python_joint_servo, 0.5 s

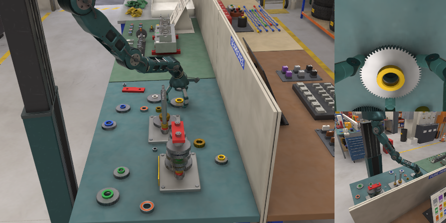R joints -33 30 44 17 -37 154, 493 295 16, -1 -1 -100, -65 -76 1, 85, tips 0 -51 152, 44 26 152, -44 25 152. Torso joints 798. Base. Camera 201 -1336 914, 12 86 -50, 99 -16 -4
arm.servo_j([-0.581, 0.522, 0.766, 0.298, -0.644, 2.685])
arm.gripper.move(0.085)
arm.move_thumb(0.000, -0.051, 0.152)
arm.move_index(0.044, 0.026, 0.152)
arm.move_middle(-0.044, 0.025, 0.152)
torso.move(0.798)
base.move(0.000, 0.000, 0.000)

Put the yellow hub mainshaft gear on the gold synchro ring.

arm.servo_j([-0.516, 0.343, 1.345, 0.256, -1.034, 2.742])
arm.gripper.move(0.070)
arm.move_thumb(0.000, -0.012, 0.140)
arm.move_index(-0.005, -0.003, 0.129)
arm.move_middle(0.006, -0.003, 0.128)
